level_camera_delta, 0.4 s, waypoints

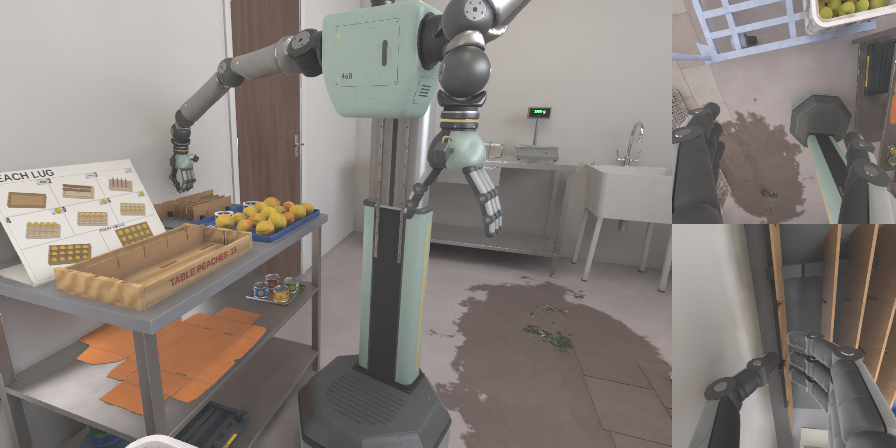R -648 308 1613, -10 99 4, 93 10 -34, 8, tips 0 -14 145, 23 12 146, 0 12 146, -23 12 146. L 199 166 644, 0 100 0, -81 0 58, 126, tips 0 76 145, 23 -74 147, 0 -74 147, -23 -74 147. Base. Camera 421, 1 27 96, 100 -2 0

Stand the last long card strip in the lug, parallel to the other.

R498512509500500501499t500500500i500500500m500499500r500500500 L500500500500500500500 B500500500
